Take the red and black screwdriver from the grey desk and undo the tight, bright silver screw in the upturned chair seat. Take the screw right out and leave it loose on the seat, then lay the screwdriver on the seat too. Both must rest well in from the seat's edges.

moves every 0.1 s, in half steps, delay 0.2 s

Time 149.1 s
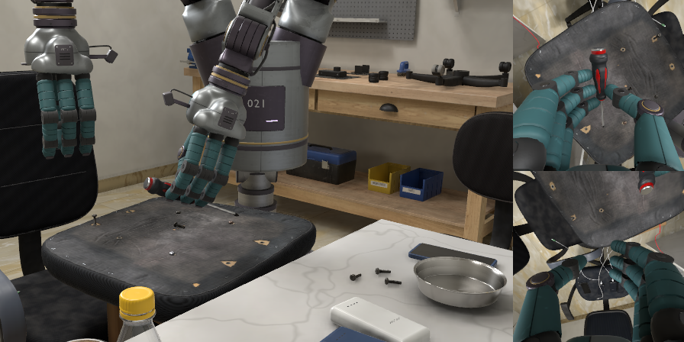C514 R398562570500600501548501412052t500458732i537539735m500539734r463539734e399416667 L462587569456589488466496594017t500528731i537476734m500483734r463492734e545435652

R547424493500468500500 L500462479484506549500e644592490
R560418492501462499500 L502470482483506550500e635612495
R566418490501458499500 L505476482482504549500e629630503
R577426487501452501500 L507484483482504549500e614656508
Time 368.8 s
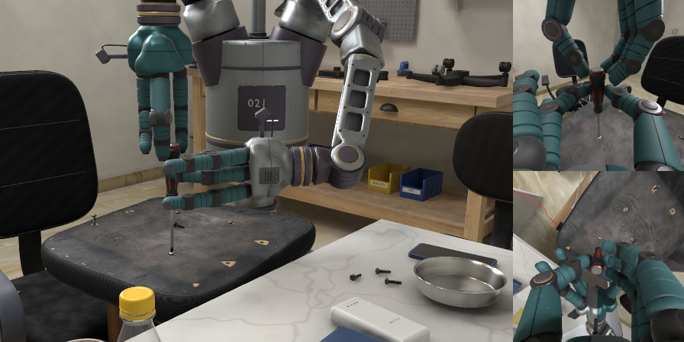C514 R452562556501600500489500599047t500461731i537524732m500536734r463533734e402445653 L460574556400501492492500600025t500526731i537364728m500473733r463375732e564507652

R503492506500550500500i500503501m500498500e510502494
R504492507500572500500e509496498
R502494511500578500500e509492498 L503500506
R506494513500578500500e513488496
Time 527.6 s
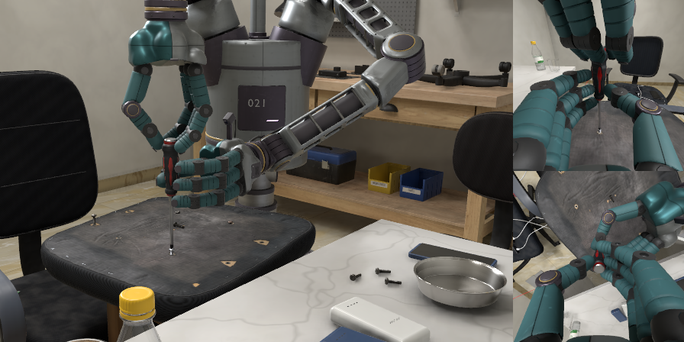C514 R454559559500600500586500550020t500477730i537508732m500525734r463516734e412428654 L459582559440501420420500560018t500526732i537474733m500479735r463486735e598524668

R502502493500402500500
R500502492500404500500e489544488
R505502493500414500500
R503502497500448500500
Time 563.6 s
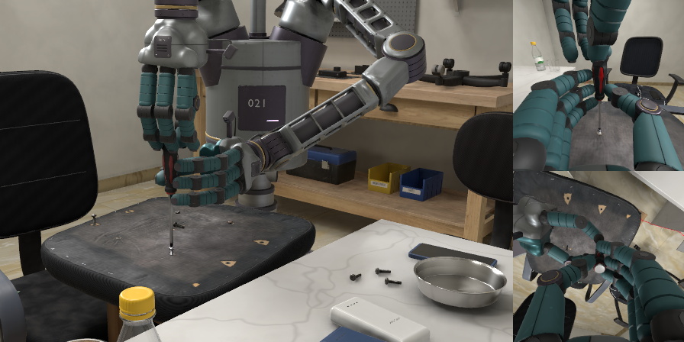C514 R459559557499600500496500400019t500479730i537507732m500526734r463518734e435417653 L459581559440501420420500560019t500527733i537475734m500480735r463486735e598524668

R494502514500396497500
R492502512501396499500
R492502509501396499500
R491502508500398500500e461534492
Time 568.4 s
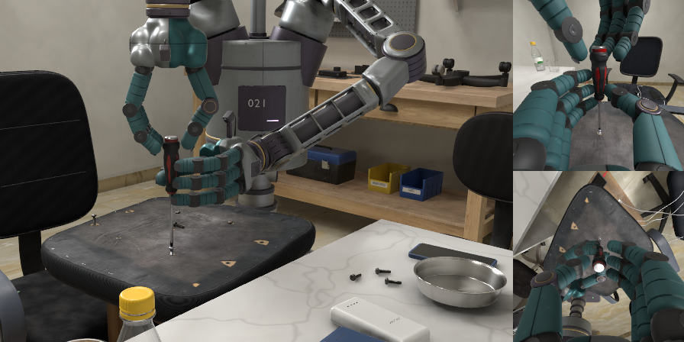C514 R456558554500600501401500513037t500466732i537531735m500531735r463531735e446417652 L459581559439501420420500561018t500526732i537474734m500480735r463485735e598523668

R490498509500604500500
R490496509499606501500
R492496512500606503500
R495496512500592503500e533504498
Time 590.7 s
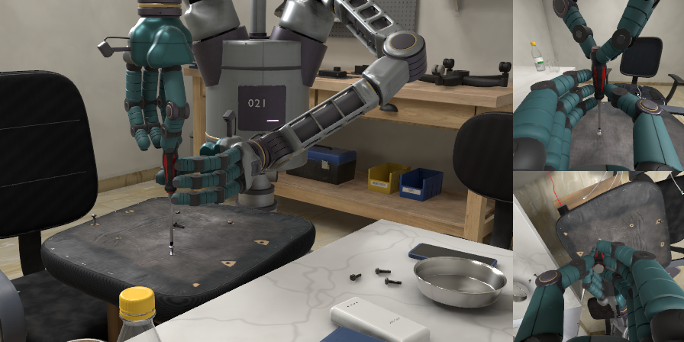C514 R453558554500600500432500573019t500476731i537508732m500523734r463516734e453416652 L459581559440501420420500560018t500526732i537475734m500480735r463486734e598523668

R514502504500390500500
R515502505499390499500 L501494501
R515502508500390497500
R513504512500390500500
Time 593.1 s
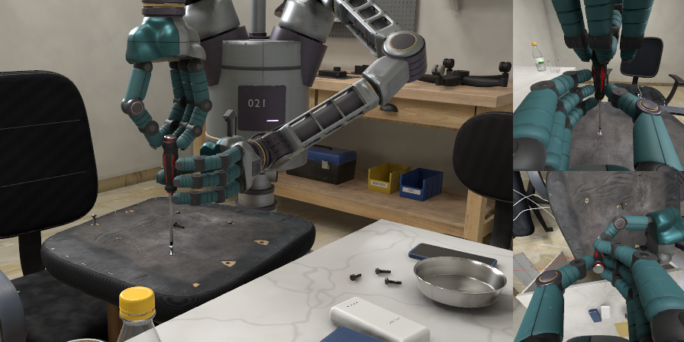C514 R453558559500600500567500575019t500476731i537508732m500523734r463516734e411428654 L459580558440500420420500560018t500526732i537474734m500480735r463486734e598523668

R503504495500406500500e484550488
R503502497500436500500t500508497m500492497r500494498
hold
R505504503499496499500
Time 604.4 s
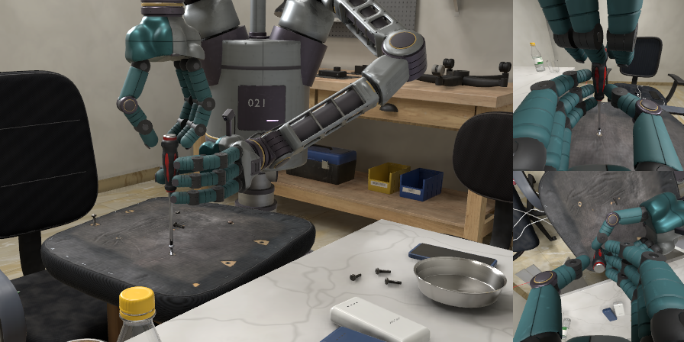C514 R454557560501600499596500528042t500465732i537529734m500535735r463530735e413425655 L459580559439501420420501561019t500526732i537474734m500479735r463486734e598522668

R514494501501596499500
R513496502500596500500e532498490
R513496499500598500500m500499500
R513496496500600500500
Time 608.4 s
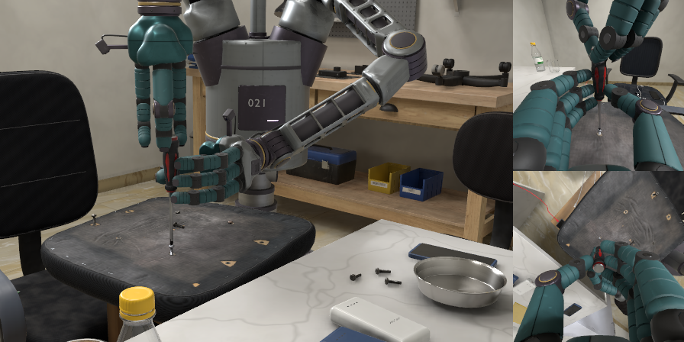C514 R452557556500600500482500598025t500473732i537515735m500526735r463519735e456413653 L459580558439501420420500561019t500526732i537473734m500479735r463486735e598522668

Rt500504499i500499499m500497499r500497499
Rt500506498i500499499m500496499r500496499
Ri500501499
R500500503t500506498i500499499m500496499r500495498
R501502501500484500500t500507497m500495498e512518492
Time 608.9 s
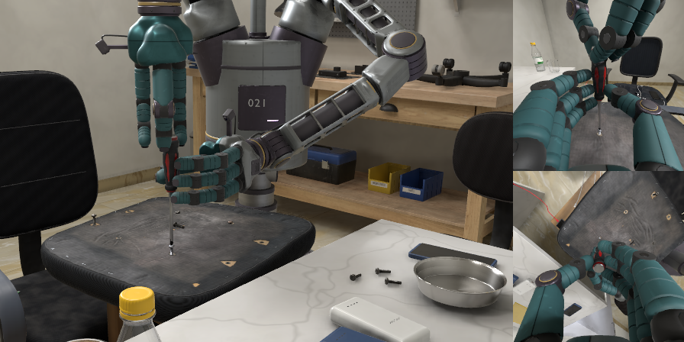C514 R452557556500600500482500598022t500475732i537511734m500525735r463518735e456413653 L459580559439501420420500561019t500526732i537473734m500479735r463486735e598522668

R504502499500452500500t500508497i500498499r500495498
R506502495500426500500t500508497m500494498r500495498
R507502493499410501500t500509497i500498499m500493498r500494498
R509502495500400500500i500498499m500492498
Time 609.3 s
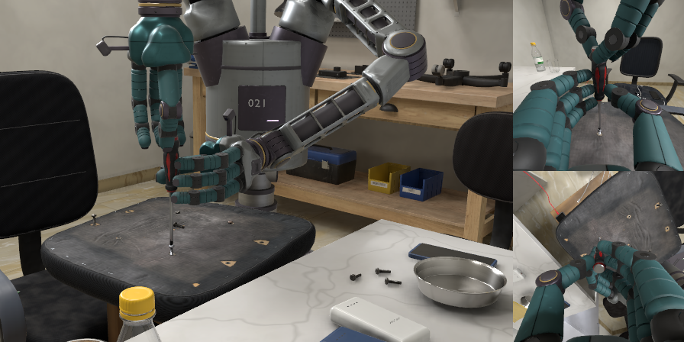C514 R453557555500600500452500588021t500476731i537509733m500525734r463517734e455415653 L459580559440501420420500560018t500526732i537474734m500480735r463486734e598522668

R511500498500392500500t500509497
R513500499499390499500
R514502501499390499500
R515502505499390499500
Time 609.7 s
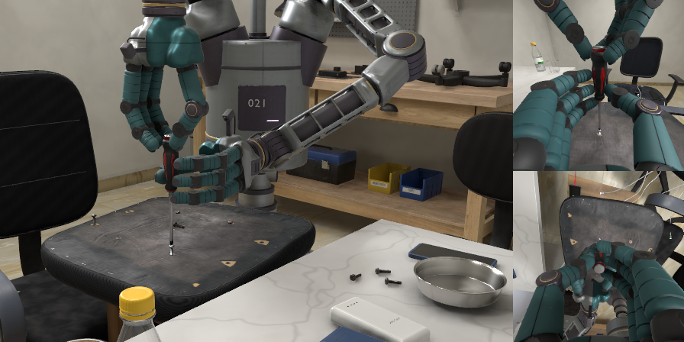C514 R455557553500600500404500528020t500477731i537508732m500525735r463517734e449416652 L459580559440501420420500560018t500527732i537475734m500480735r463486734e598522668

R515500508499390499500
R512500511499390499500
R511502512500390500500
R508502515500390500500
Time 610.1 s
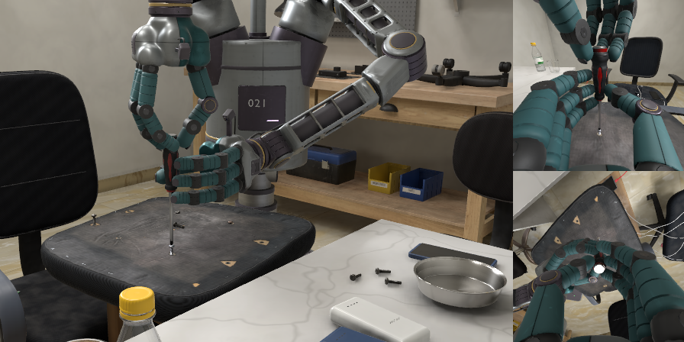C514 R458557554499600499421499439020t500477731i537508732m500525735r463517734e443416652 L459580559440501420420500560019t500527732i537475734m500480735r463486734e598522668

R508500517501390499500
R503500516501392499500e456520496
R501502516501392499500e455522497
R499502517501392499500e459522496
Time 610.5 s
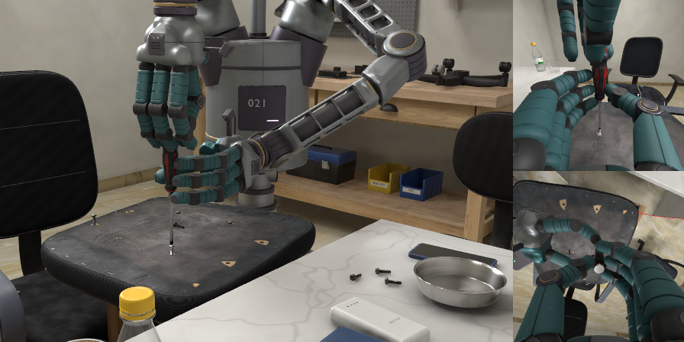C514 R459557556499600500481500402020t500477731i537508732m500525735r463517734e435417653 L459580559440501420420500560019t500527732i537475734m500480735r463486734e598522668

R498500515501394499500e462524496
R495500512501396499500
R494502514501396499500 L499494501
R491502511500396500500 L499494501
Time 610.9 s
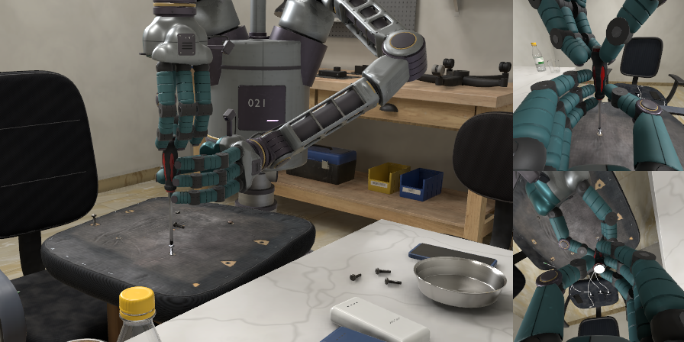C514 R459557559500600500558500418020t500477731i537508732m500525735r463517734e427419654 L459580559440501420420500560018t500526732i537475734m500480735r463486734e598523668

R491502508500398500500
R494502508501398499500
R491502505501400499500
R490502501500400500500
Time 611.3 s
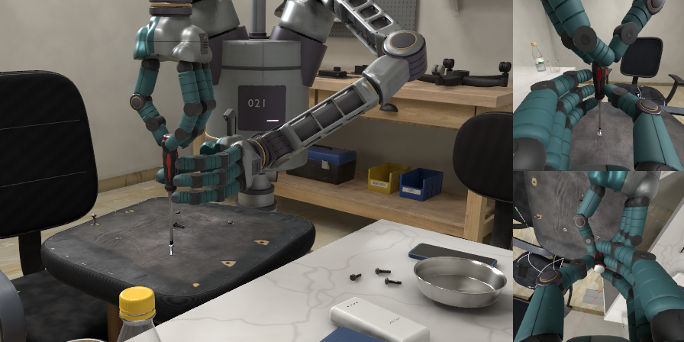C514 R456557560500600500598500482020t500477731i537508732m500525735r463517734e420421655 L459580559440501420420500560018t500526732i537475734m500480735r463487734e598522668

R493502501500402500500e472538493
R496502498500402500500
R495502497500404500500
R497502494500404500500
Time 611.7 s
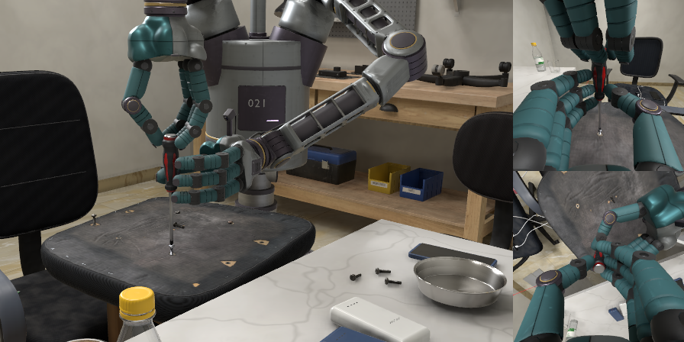C514 R453557559499600500579500561020t500477731i537508732m500525735r463516734e413426655 L459580559440501420420500560018t500526732i537474734m500480735r463487734e598522668

R500502494500404500500
R500502494500404500500m500491497
R502502493499406499500e482546489
R502502496499436499500
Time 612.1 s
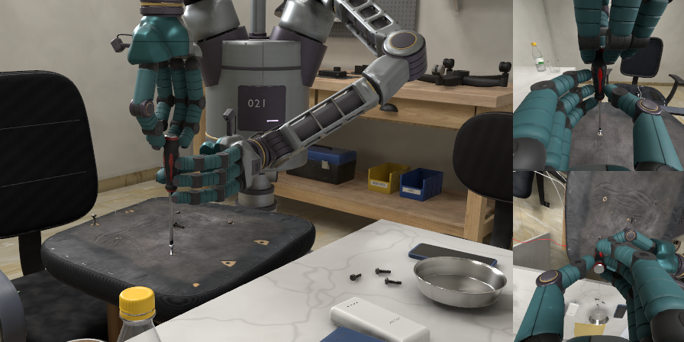C514 R452557557500600500528500596020t500477731i537508732m500525735r463516734e410431654 L459580558440501420420500560019t500527732i537474734m500480735r463486734e598522668

R501502501500474500500
hold
R505502503
Rt500507498m500493497r500496499
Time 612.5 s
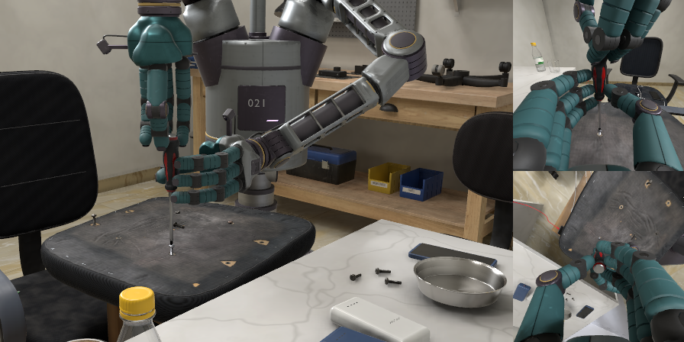C514 R452557556500600500499500600020t500477731i537508732m500525735r463517734e408435653 L459580559440501420420500560018t500526732i537474734m500480735r463486734e598522668

R503500503500502500500t500503499m500497499r500498499
R503498503500508500500t500499500m500501500r500501500
R502496509500538500500t500499500i500501500m500501500r500501500e503506497
R502494511500574500500t500498500i500503500m500502500r500501500
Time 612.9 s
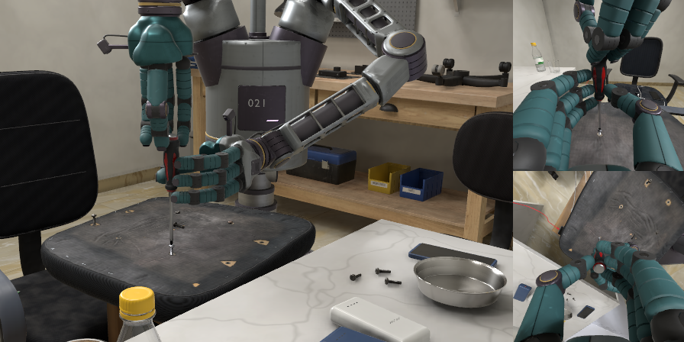C514 R452557556500600500502500600021t500476731i537508732m500526735r463518734e408435653 L459580558440501420420500560018t500526732i537474734m500480735r463486734e598522668

R502494514500592500500t500498500i500504500m500502500r500502500
R506494513500594500500t500496500i500506501m500504500r500504500
R506494513500594500500t500490500i500517501m500509499r500513499
R509494510500594500500t500492501i500518502m500507500r500511500
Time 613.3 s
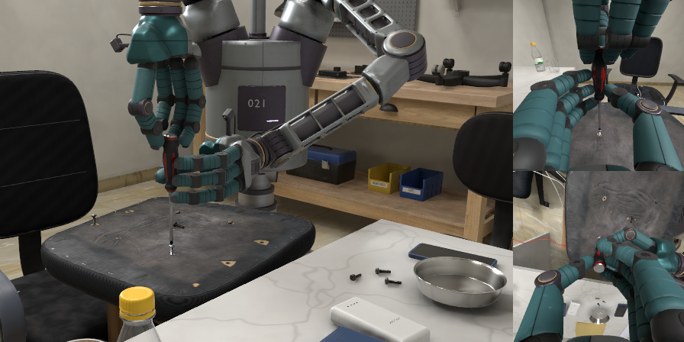C514 R453557558500600500561500579027t500473731i537511732m500529735r463521735e409430655 L459580558440501420420500561018t500526732i537474734m500480735r463486734e598522668

R509494510501594499500t500495501i500515502m500503500e523492493
R512494508503594500500i500508501m500498500e527496492
R512496508503596500500m500496500e530494492
R515496505500596500500e535492491
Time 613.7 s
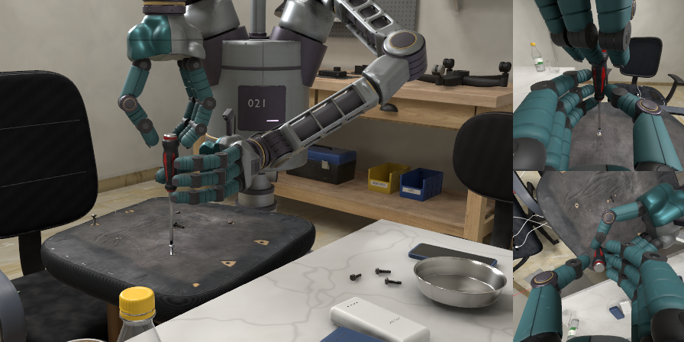C514 R455557560500600500598500518040t500466732i537529734m500534735r463531734e414424655 L459580559439501420420500561018t500526732i537474734m500480735r463486734e598522668

R514496501500596500500e535494491
R513494499501598499500
R510494496501600499500
R512496495500600500500
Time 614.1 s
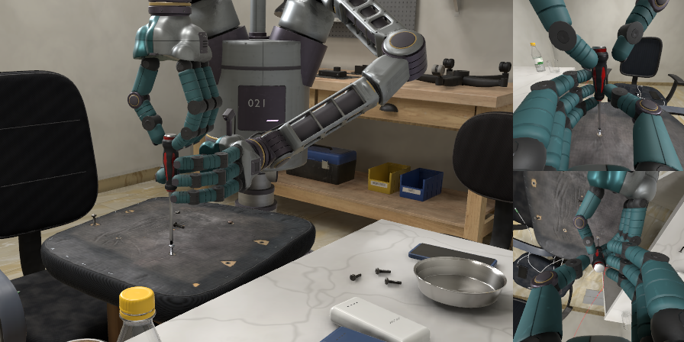C514 R457557560500600500584499446037t500466732i537531734m500531735r463531735e420421655 L459580559440501420420500560018t500526732i537474734m500480735r463486734e598522668

R512496495500600500500
R509494492500600500500
R505494490500602500500
R503496489500604500500e535512488
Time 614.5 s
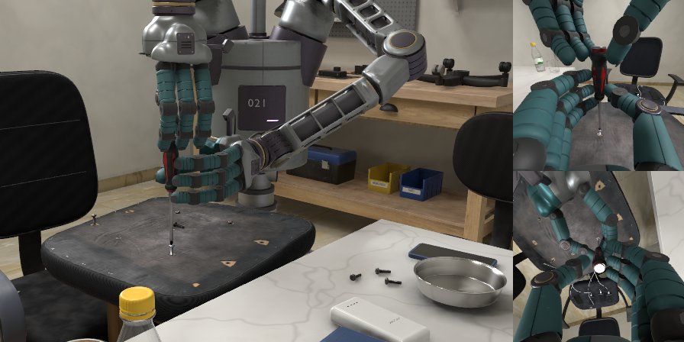C514 R459557558500600500522500402037t500466732i537531734m500531735r463531735e429418654 L459580559440501420420500560018t500526732i537474734m500480735r463486734e598522668

R501496489500606500500
R498496491500606500500
R495496491500606500500
R493496493500606500500
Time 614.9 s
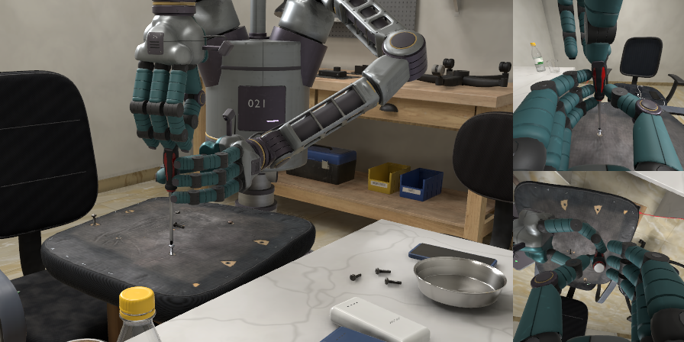C514 R459557555500600501443501418037t500466732i537531734m500531735r463531735e436418652 L459580558440501420420500560018t500526732i537474734m500480735r463486734e598522668

R492496494499606501500
R489496497499606501500
R489496499499606501500
R489496502499606501500e524502497
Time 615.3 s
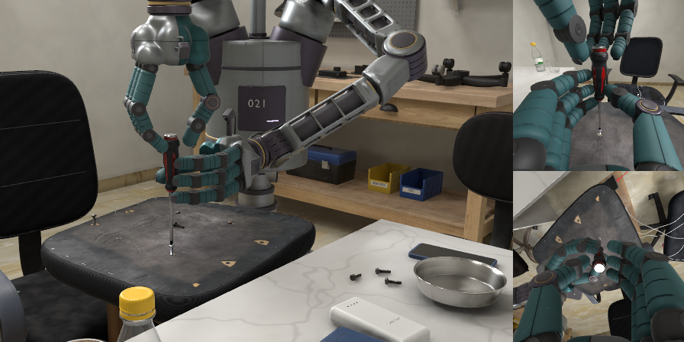C514 R457557553501600501401501486037t500466732i537531734m500531735r463531735e444417652 L459580559440501420420500560018t500526732i537474734m500480735r463486734e598522668

R488496505499606501500
R487496506499606501500
R490496509499606501500
R492496512501606501500
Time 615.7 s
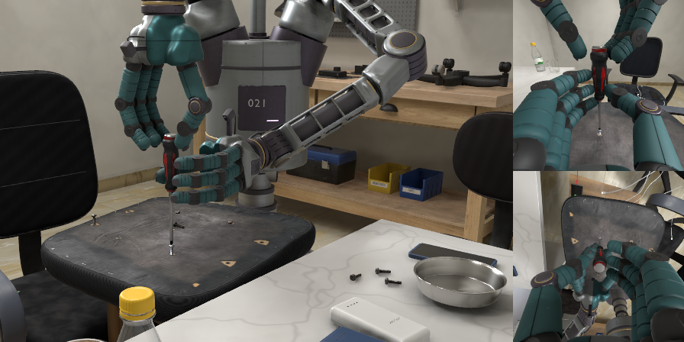C514 R454557554501600500423501563037t500466732i537531734m500531735r463531735e449415652 L459580559439501420420500561018t500526732i537474734m500480735r463486734e598522668

R494496514501600501500
R497498508500564503500
R498496504500522503500
hold
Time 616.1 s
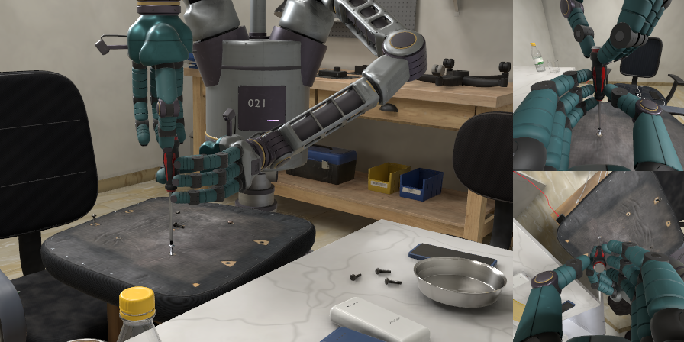C514 R452557556501600500482500598037t500466732i537531734m500531735r463531735e456413653 L459580559439501420420500561018t500526732i537474734m500480735r463486734e598522668

hold
Rt500503500i500498500m500498500r500498500
Rt500506500i500496500m500495500r500495500
Ri500496500
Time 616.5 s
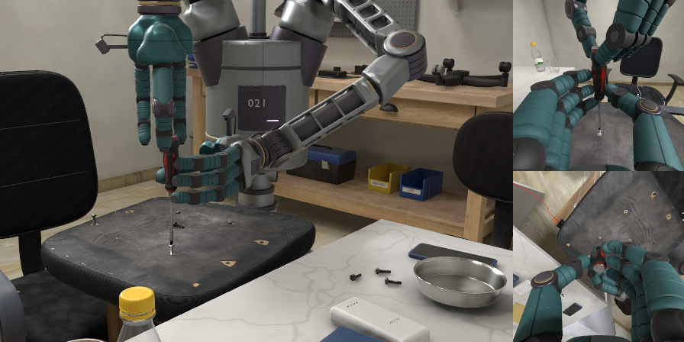C514 R452557556500600500482500598036t500466732i537531734m500531735r463531735e456413653 L459580559439501420420500561018t500526732i537474734m500480735r463486734e598522668

Rt500505500i500496500m500495500r500495500
Rt500505500i500496500m500495500r500495500
Rt500505500i500496500m500499500r500495500
Rt500505500i500496500r500495500
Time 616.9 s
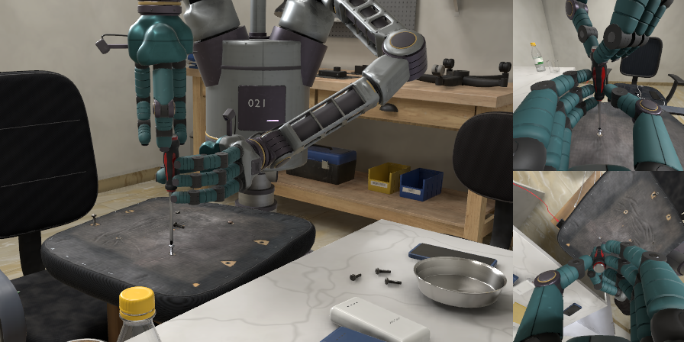C514 R452557556500600500482500598025t500473732i537526734m500526735r463525735e456413653 L459580558440501420420500560018t500526732i537474734m500480735r463486734e598522668

Rt500505500i500496500r500495500
Rt500501500i500496500r500495500
Ri500496501r500499500
Ri500496500
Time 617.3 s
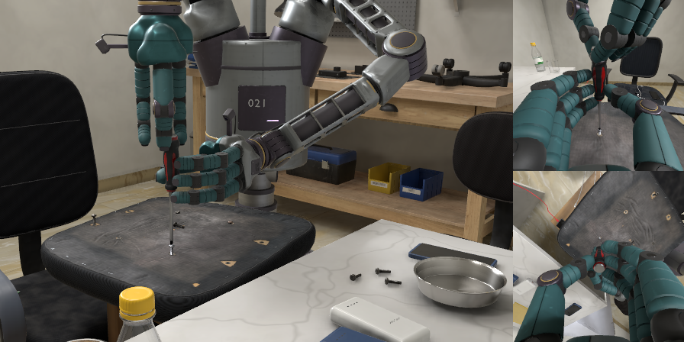C514 R452557556500600500482500598022t500476732i537521734m500527735r463521735e456413653 L459580559440501420420500560018t500526732i537474734m500480735r463486734e598522668

Ri500495500
Ri500494500
Ri500495500
Ri500495500
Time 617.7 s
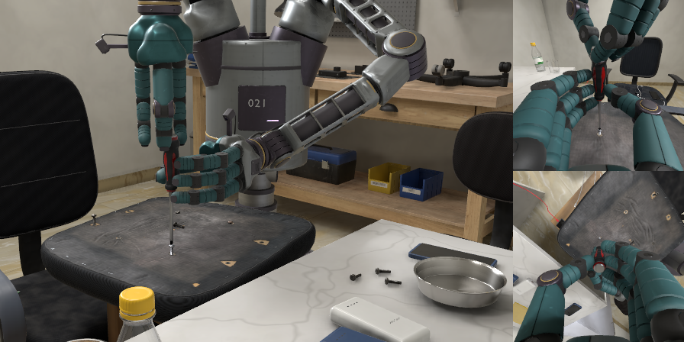C514 R452557556500600500482500598023t500476732i537516735m500526735r463521735e456413653 L459580558440501420420500560018t500526732i537474734m500480735r463486734e598522668

Rt500503499i500499499m500498499r500498499
Rt500507498i500498499m500496499r500496499
Rt500512496i500496498m500494498r500493498
Rm500494498
R503500503t500508496i500498499r500494498
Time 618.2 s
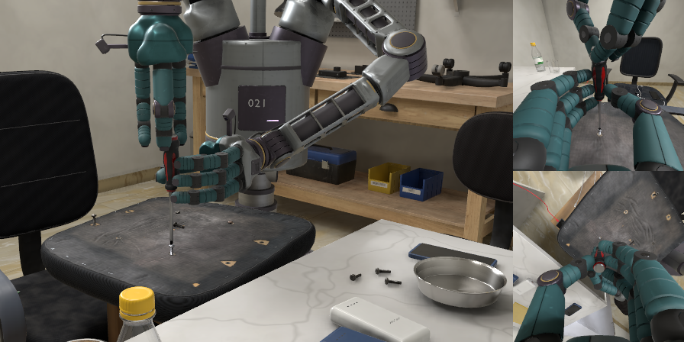C514 R452557556500600500482500598020t500478732i537511734m500526735r463520735e456414653 L459580559439501420420500561018t500526732i537474734m500480735r463486734e598522668

R503502503500496500500t500509496i500499499e509516492
R503502500500470500500t500510496i500499499m500493498r500493497e508518491
R504502496499438501500
R506502495499418501500m500493498
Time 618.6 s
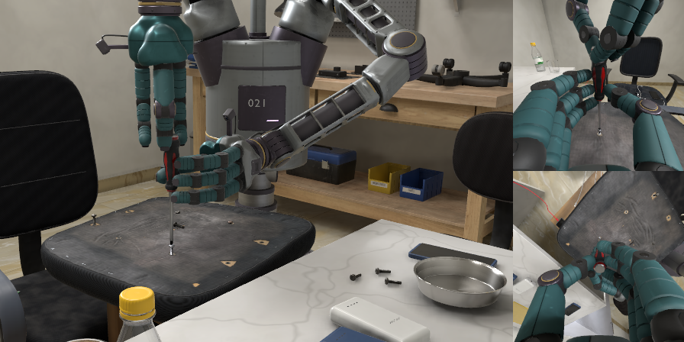C514 R453557555500600500473500596018t500479731i537508732m500526734r463520734e457414653 L459580559440501420420500561018t500526732i537474734m500480735r463486734e598522668

R507502496500404500500r500493498
R510502496500394500500
R511502498499390499500
R515502502499390499500
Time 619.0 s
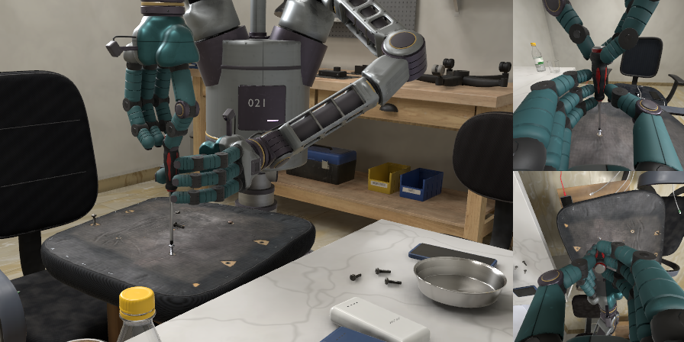C514 R454557554500600500417499556018t500479731i537508732m500525734r463520734e452416652 L459580559440501420420500560018t500527732i537475734m500480735r463486734e598522668

R512502505499390499500
R512502508499390499500
R512502511499390499500 L501494501
R511502512499390499500e462516496
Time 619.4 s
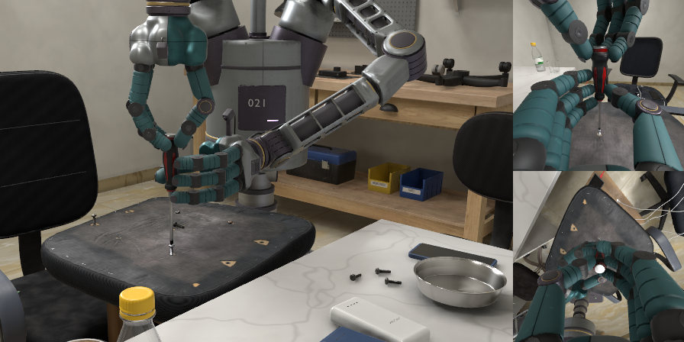C514 R458557554500600500406500466018t500479731i537508732m500525734r463519734e446416652 L459580558440501420420500560019t500527732i537475734m500480735r463486734e598522668

R508502512500390500500e459518496
R505502514500390500500
R503502516501390499500
R503502519500392497500
